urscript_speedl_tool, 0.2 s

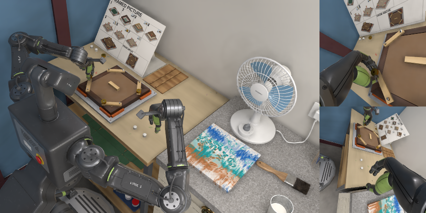R 64 994 903, 0 100 0, -27 0 96, 31, tips 15 24 124, 23 70 125, 6 70 125, -10 41 66, -21 39 59. L -263 1118 1332, 0 100 0, -4 0 -100, 18, tips 15 -29 124, 24 -61 125, 6 -62 125, -10 -42 56, -22 -41 51. Base. Camera 1191, 6 70 71, 100 -8 0

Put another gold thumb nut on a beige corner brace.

speedl(in_tool([0.000, 0.000, 0.000, 0.00, 0.00, 0.00]), a=5) # right
rq_move(173) # right
set_thumb([0.000, 0.000, 0.000]) # right
set_index([0.000, 0.000, 0.000]) # right
set_middle([0.000, 0.000, 0.000]) # right
set_ring([0.000, 0.000, 0.000]) # right
set_little([0.000, 0.000, 0.000]) # right
speedl(in_tool([0.001, -0.001, 0.014, 0.00, 0.00, 0.00]), a=5) # left
rq_move(248) # left
set_thumb([0.000, 0.000, 0.000]) # left
set_index([0.000, 0.000, 0.000]) # left
set_middle([0.000, 0.000, 0.000]) # left
set_ring([0.000, 0.000, 0.000]) # left
set_little([0.000, 0.000, 0.000]) # left
set_base([0.000, 0.000, 0.00])
